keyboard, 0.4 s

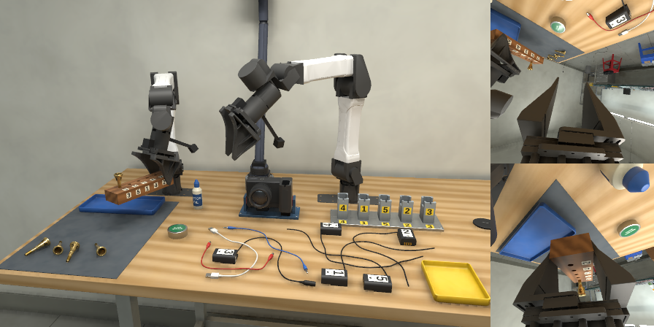R -269 441 1200, -24 92 -31, 78 -1 -63, 60. L -42 314 1030, -71 64 -31, 37 -3 -93, 46. Camera 541, -1 31 95, 100 3 0

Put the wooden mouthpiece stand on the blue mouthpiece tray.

R> a17 f2 w2 e19 l1 x10 L> x1
